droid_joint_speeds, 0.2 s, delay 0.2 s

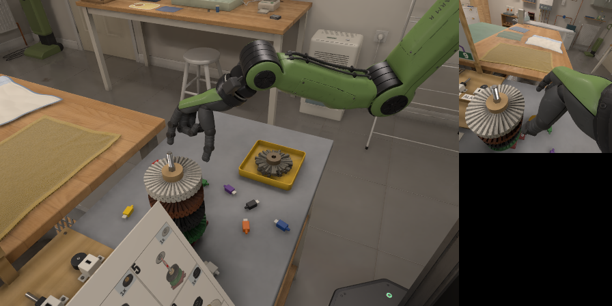R joints 13 15 100 -71 56, 587 -269 195, 31 25 -92, 70 -72 3, 53, tips 15 0 124, 15 94 126, 6 43 74, -10 40 66. Torso joints 852. Camera 604 251 594, -15 -76 -63, -98 21 -1

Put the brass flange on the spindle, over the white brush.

[0.16, -0.03, -0.84, 0.57, -1.02, 0.44, 0.000, 0.000, 0.000, 0.000, 0.000, 0.000, 0.000, 0.000, 0.000, 0.000, 0.000, 0.000, 0.000]
